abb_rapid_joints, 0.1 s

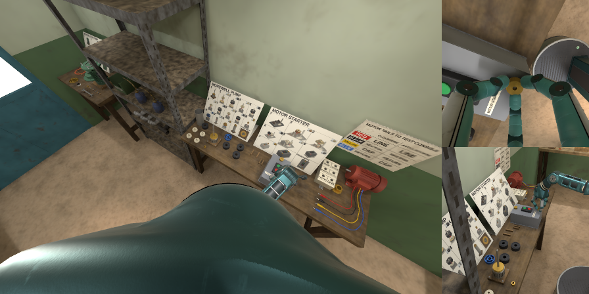R joints 40 11 82 7 -54 170, 416 -267 99, -1 1 -100, -85 52 1, 20, tips 0 -19 152, 15 9 152, -16 9 152. Torso joints 827. Base. Camera 97 11 926, 51 9 -85, 17 -99 0
MoveAbsJ [39.8,10.7,82.2,6.7,-53.9,169.6], vmax, fine, tool0;
g_MoveTo 20.0;
Set_thumb [0.0,-19.1,152.3];
Set_index [15.2,8.8,152.4];
Set_middle [-15.9,9.2,151.9];
Set_torso [826.9];
Set_base [0.0,0.0,0.0];

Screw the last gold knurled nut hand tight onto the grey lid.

MoveAbsJ [39.9,10.7,82.3,7.4,-54.0,168.5], vmax, fine, tool0;
g_MoveTo 4.8;
Set_thumb [0.0,-13.6,149.8];
Set_index [10.7,3.8,149.9];
Set_middle [-12.4,5.2,150.0];
Set_base [0.2,0.0,0.0];
